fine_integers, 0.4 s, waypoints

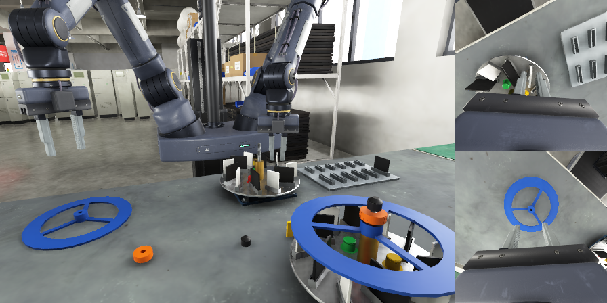R 401 -416 172, 0 0 -100, -61 79 0, 46. L 346 100 77, 0 0 -100, 47 88 0, 19. Base. Camera 975 -228 296, -92 26 -28, 28 96 -3
40089,-41594,17218,10045,-29717,23,4639,34629,9972,7653,-7667,-30428,23,1882,0,0,0

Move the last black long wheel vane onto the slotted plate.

40100,-41602,17209,10044,-29716,28,4639,34657,9909,9029,-7672,-30427,20,1882,-3,-5,-1
